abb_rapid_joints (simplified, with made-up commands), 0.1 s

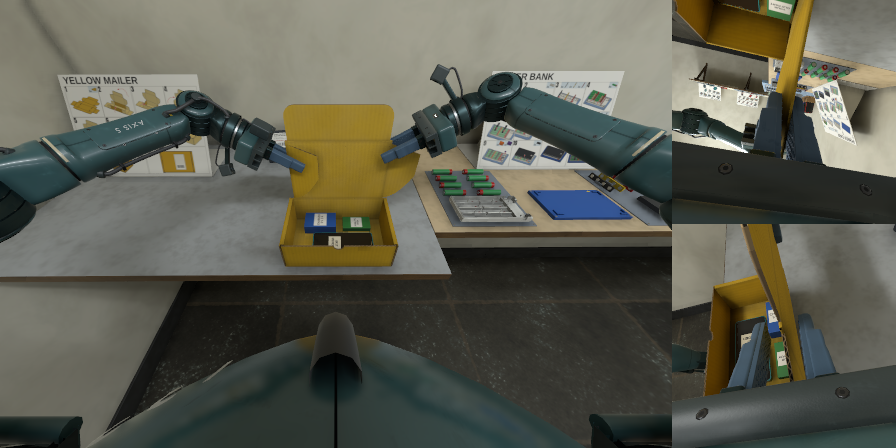R joints 89 44 -83 77 141 -65 -67, 549 -107 202, 1 86 -50, 100 -1 0, 27. L joints 88 41 -87 77 -38 62 -70, 549 81 173, -2 -86 -50, 100 -2 0, 6. Torso joints 308. Base. Head 0 46. Camera 110 0 437, 70 0 -72, 0 -100 0
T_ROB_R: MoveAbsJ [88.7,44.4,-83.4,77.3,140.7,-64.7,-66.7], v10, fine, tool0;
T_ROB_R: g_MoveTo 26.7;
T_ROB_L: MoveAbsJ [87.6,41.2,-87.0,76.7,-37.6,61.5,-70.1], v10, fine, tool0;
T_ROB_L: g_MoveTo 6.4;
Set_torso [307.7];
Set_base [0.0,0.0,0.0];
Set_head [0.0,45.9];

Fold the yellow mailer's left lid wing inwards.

T_ROB_R: MoveAbsJ [89.7,47.3,-81.2,74.5,141.5,-71.0,-67.8], v300, fine, tool0;
T_ROB_R: g_MoveTo 62.7;
T_ROB_L: MoveAbsJ [87.6,41.4,-87.0,77.0,-37.8,61.0,-69.9], v20, fine, tool0;
T_ROB_L: g_MoveTo 0.0;
